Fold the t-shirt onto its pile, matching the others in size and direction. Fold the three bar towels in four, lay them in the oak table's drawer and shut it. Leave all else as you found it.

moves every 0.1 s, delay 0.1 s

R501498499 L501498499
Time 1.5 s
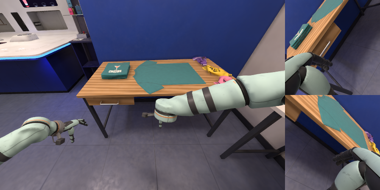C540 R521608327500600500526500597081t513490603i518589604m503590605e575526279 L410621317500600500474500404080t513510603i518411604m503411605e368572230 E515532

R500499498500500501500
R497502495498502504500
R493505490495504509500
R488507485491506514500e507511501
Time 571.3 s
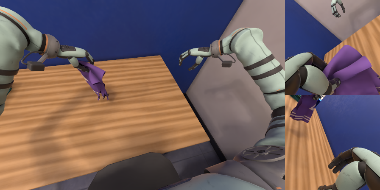C553 R555572348479597512415476546038t513514605i518565605m503565605e621564278 L449565326506599511420512441000t515462601i515449605m503451604e392568263 E485545

L511499497500514500500
L511498497500513500500
L511498497501512501500
L510499497501511501500
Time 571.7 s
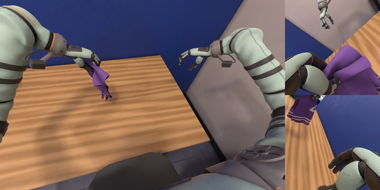C553 R555572348479597512415476546038t513514605i518565605m503565605e621564277 L454565325507599510410511458000t516462601i515449605m503451604e395568266 E485545

L509499497501511500500
L507498498501509500500
L505498498500507500500
L503498498500505500500
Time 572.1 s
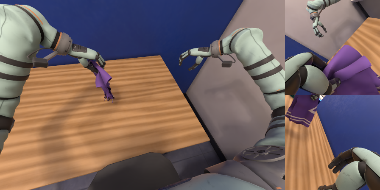C553 R555572348479597512415476546038t513514605i518565605m503565605e621564277 L458565324508599509405511472000t516462601i515449605m503451604e398567269 E485545

Li502517493
hold
L499499498m500507497
hold
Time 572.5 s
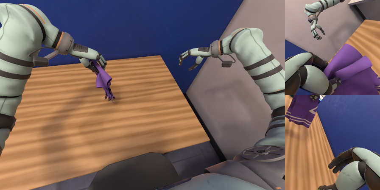C553 R555572348479597512415476546038t513514605i518565605m503565605e621564277 L458565324508599509404511473000t517462601i517449605m503451604e398567269 E485545

hold
Lt499484493
hold
Lt499484492m501508497
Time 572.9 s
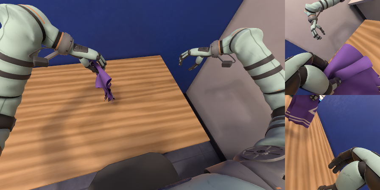C553 R555572348479597512415476546038t513514605i518565605m503565605e621564277 L458565324508599509404511473000t517461601i517449605m503452605e398567269 E485545

Li499518493
hold
Lt499484492i499519493m501508496
Li500519492
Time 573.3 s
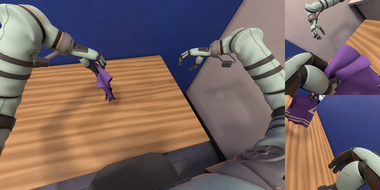C553 R555572348479597512415476546038t513514605i518565605m503565605e621564277 L458565324508599509404511473000t516462602i515449605m503452605e398567269 E485545

Lt500483491m501508496
hold
hold
hold
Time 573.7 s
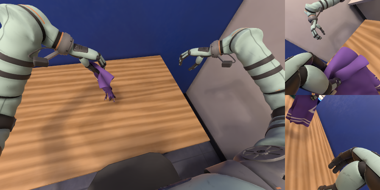C553 R555572348479597512415476546038t513514605i518565605m503565605e621564277 L458565324508599509404511473000t516462602i513450605m504453605e398567269 E485545

hold
hold
hold
hold
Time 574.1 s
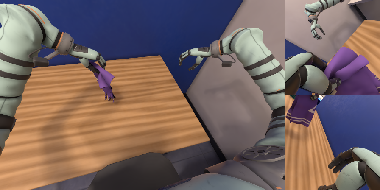C553 R555572348479597512415476546038t513514605i518565605m503565605e621564277 L458565324508599509404511473000t516462602i513450605m504453605e398567269 E485545

hold
hold
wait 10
E501500
E516501
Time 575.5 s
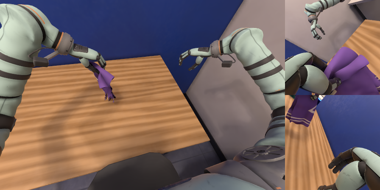C553 R555572348479597512415476546038t513514605i518565605m503565605e621564277 L458565324508599509404511473000t516462602i513450605m504453605e398567269 E485545

E545504
E577507
E601509
E607509
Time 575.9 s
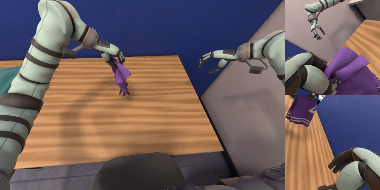C555 R586572329483597517430476567038t513514605i518565605m503565605e630564244 L486564332511599507401511500000t516462602i513450605m504453605e413566295 E501546

E593508
E562505
hold
hold
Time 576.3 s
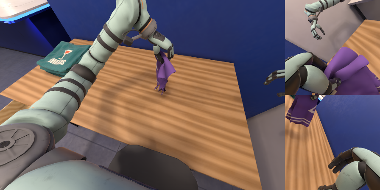C556 R615571297489597522455476586038t513514605i518565605m503565605e630563202 L521564331512599503406511531000t516462602i513450605m504453605e440566319 E519548

hold
hold
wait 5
B497501500
B491504500
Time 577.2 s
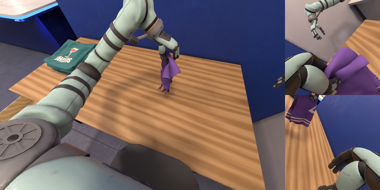C556 R616571295490597522456476587038t513514605i518565605m503565605e629563200 L522564331512599503406511533000t516462602i513450605m504453605e441566320 E520548

B484508500
B477512499
B470515499
B463518499
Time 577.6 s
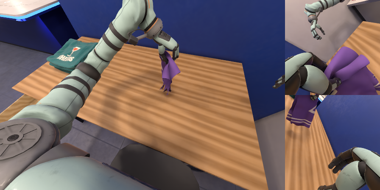C556 R615571295489597522456476586038t513514605i518565605m503565605e627563197 L522564331512599503406511533000t516462602i513450605m504453605e438566318 E520548

B458520499
B453523499
B448525499
B444527499
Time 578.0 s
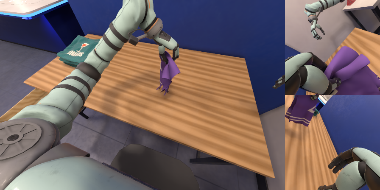C556 R615571295489597522456476586038t513514605i518565605m503565605e626563197 L522564331512599503406511533000t516462602i513450605m504453605e438566317 E520548

B441529499
B439530498
B438530498
B437530499
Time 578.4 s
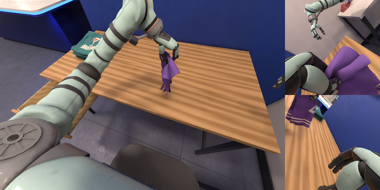C556 R615571295490597522456476586038t513514605i518565605m503565605e627563197 L522564331512599503406511533000t516462602i513450605m504453605e439566317 E520548

B438530499
B439530498
B442528498
B445527499
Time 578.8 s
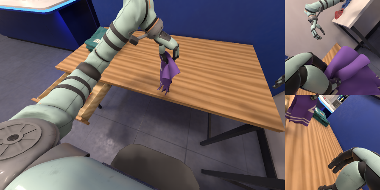C556 R616571295490597522456476586038t513514605i518565605m503565605e627564198 L522564331512599503406511533000t516462602i513450605m504453605e439566318 E520548

B448525499
B453522499
B458520499
B464518499
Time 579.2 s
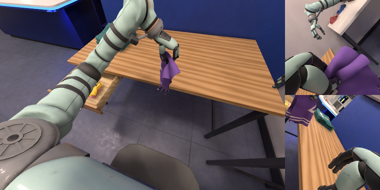C556 R616571296490597522456476586038t513514605i518565605m503565605e628564199 L523564332513599503406511533000t516462602i513450605m504453605e440566319 E520548

B471514499
B478511500
B485508500
B492504500
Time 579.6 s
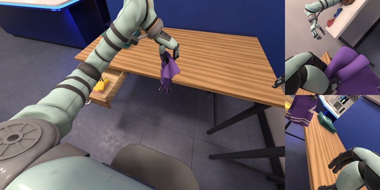C556 R616571296490597522456476587038t513514605i518565605m503565605e630564201 L523564332513599503406511533000t516462602i513450605m504453605e442566321 E520548

B497503500
B500508500
B500518500
B499527500
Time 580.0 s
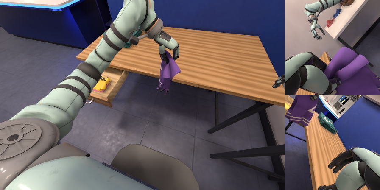C556 R615572296489597522456476586038t513514605i518565605m503565605e626563201 L522564332512599503406510533000t516462602i513450605m504453605e438566321 E520548

B498536500
B498545500
B498552499
B497557499
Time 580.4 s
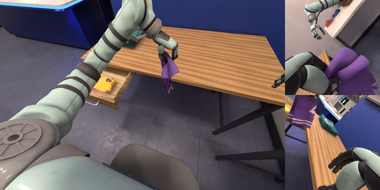C556 R615571295490597522456476586038t513514605i518565605m503565605e626563202 L522564331512599503406511533000t516462602i513450605m504453605e437566321 E520548

B497561500
B497565500
B497567500
B497567500
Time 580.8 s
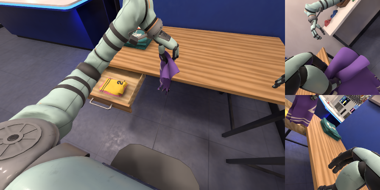C556 R615571295489597522456476586038t513514605i518565605m503565605e625563201 L522564331512599503406511533000t516462602i513450605m504453605e437566321 E520548

B497566500
B497565500
B497561500
B497556500
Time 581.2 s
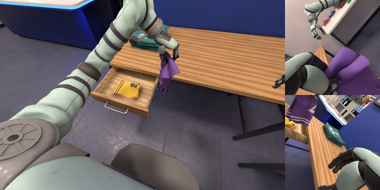C556 R616571295490597522456476587038t513514605i518565605m503565605e627563201 L522564331512599503406511533000t516462602i513450605m504453605e439566321 E520548

B497550500
B498542500
B498534500
B499526500
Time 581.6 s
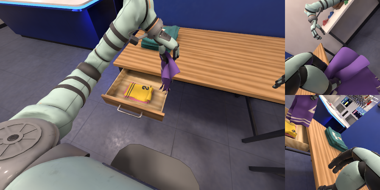C556 R616571295490597522456476587038t513514605i518565605m503565605e629563200 L523564331513599503406511533000t516462602i513450605m504453605e441566320 E520548

B499516500
B500507500
hold
hold
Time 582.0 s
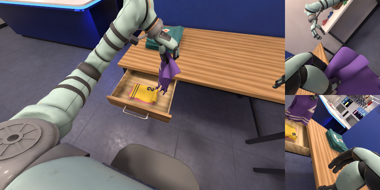C556 R616571295490597522456476587038t513514605i518565605m503565605e630563200 L523564331513599503406511533000t516462602i513450605m504453605e442566320 E520548

hold
hold
hold
hold
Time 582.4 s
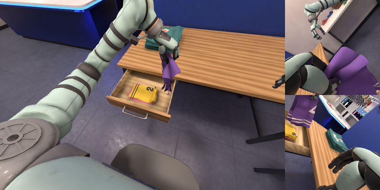C556 R616571295490597522456476586038t513514605i518565605m503565605e629563200 L522564331512599503406511533000t516462602i513450605m504453605e441566320 E520548

hold
hold
hold
hold
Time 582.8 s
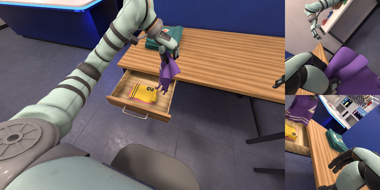C556 R616571295490597522456476587038t513514605i518565605m503565605e629563200 L522564331512599503406511533000t516462602i513450605m504453605e441566320 E520548

hold
hold
hold
hold
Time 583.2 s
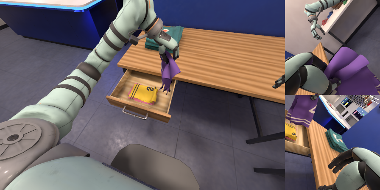C556 R616571295490597522456476586038t513514605i518565605m503565605e629563200 L522564331512599503406511533000t516462602i513450605m504453605e441566320 E520548

hold
hold
hold
hold
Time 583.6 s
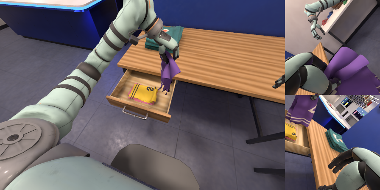C556 R616571295490597522456476586038t513514605i518565605m503565605e629563200 L522564331512599503406511533000t516462602i513450605m504453605e441566320 E520548

hold
hold
hold
hold
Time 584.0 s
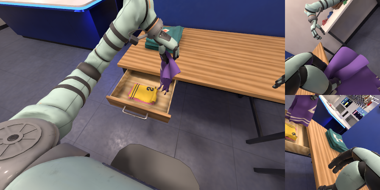C556 R616571295490597522456476586038t513514605i518565605m503565605e629563200 L522564331512599503406511533000t516462602i513450605m504453605e441566320 E520548

hold
hold
hold
hold
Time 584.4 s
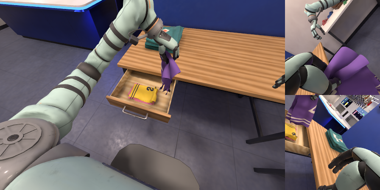C556 R616571295490597522456476586038t513514605i518565605m503565605e629563200 L522564331512599503406511533000t516462602i513450605m504453605e441566320 E520548

hold
hold
hold
hold
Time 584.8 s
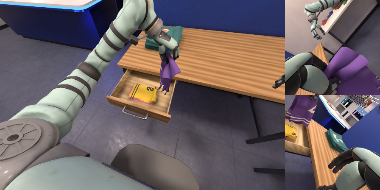C556 R616571295490597522456476586038t513514605i518565605m503565605e629563200 L522564331512599503406511533000t516462602i513450605m504453605e441566320 E520548

hold
hold
hold
hold
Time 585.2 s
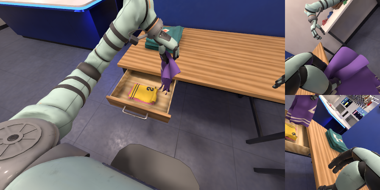C556 R616571295490597522456476586038t513514605i518565605m503565605e629563200 L522564331512599503406511533000t516462602i513450605m504453605e441566320 E520548

hold
hold
L500506501499500500500
L501514502498500500500
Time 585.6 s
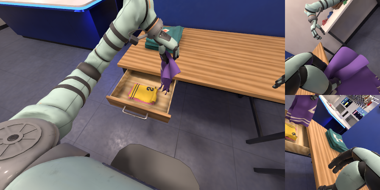C556 R616571295490597522456476586038t513514605i518565605m503565605e629563200 L522564331512599503406511533000t516462602i513450605m504453605e441567320 E520548

L502520503498501500500
L503523504498501500500
L503526504497500500500
L503527505497500500500
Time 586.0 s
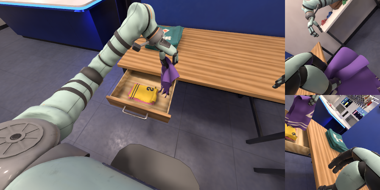C556 R616571295490597522456476587038t513514605i518565605m503565605e629563200 L524574333512599499406512533000t516462602i513450605m504453605e443573318 E520548

L504528505497501500500
L504528505497501500500e509518492
L503526504498500500500e509517492
L503524503498500500500
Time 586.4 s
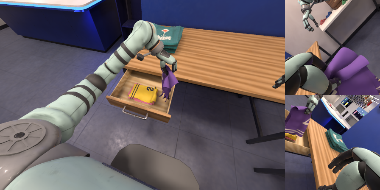C556 R616571295490597522456476587038t513514605i518565605m503565605e629563200 L526587335512599493407513534000t516462602i513450605m504453605e445580314 E520548

L502520503498501500500
L501516503498500500500
L500508501
hold
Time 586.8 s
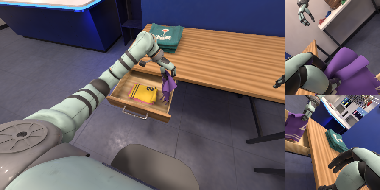C556 R616571295490597522456476587038t513514605i518565605m503565605e629563200 L528596337512599490407514533000t516462602i513450605m504453605e447584312 E520548

L499498499
hold
hold
hold
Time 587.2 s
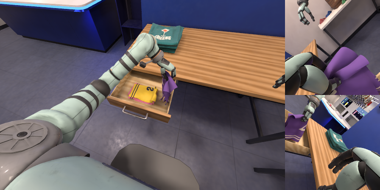C556 R616571295490597522456476586038t513514605i518565605m503565605e629563200 L528596337512599490407514533000t516462602i513450605m504453605e447584312 E520548

L498498500
hold
hold
hold
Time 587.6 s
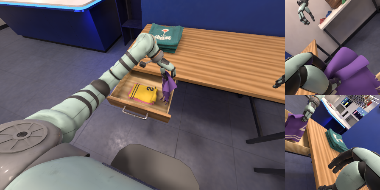C556 R616571295490597522456476586038t513514605i518565605m503565605e629563200 L528596337512599490407514533000t516462602i513450605m504453605e447583312 E520548

hold
hold
hold
hold
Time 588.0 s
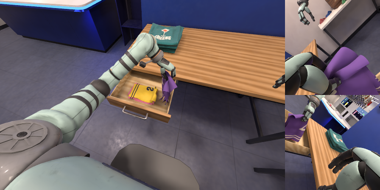C556 R616571295490597522456476586038t513514605i518565605m503565605e629563200 L528596337512599490407514533000t516462602i513450605m504453605e447583312 E520548

hold
hold
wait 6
L493501502
L488505504
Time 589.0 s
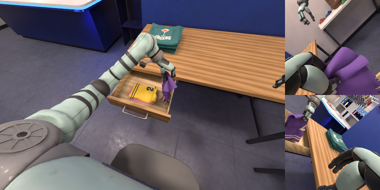C556 R616571295490597522456476586038t513514605i518565605m503565605e629563200 L526596337512599490407514533000t516462602i513450605m504453605e446584312 E520548

L484508506500500499500
L482509507
L480509508500500499500
L479511508
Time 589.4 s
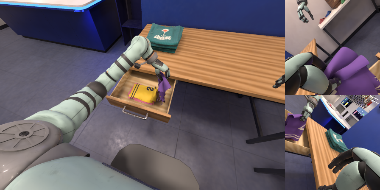C556 R616571295490597522456476586038t513514605i518565605m503565605e629563200 L519601341513599490407515533000t516462602i513450605m504453605e441586311 E520548

L478512509500500499500
L477512510
L476512510501500499500e491506494
L476513509
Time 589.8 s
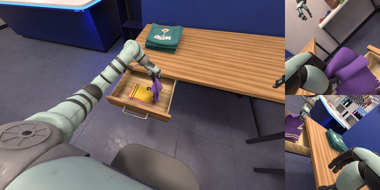C556 R616571295490597522456476586038t513514605i518565605m503565605e629563200 L510607345515598491407517533000t516462602i513450605m504453605e436589309 E520548

L476514509501500499500
L477514509
L479514508501500499500
L480514508501500499500
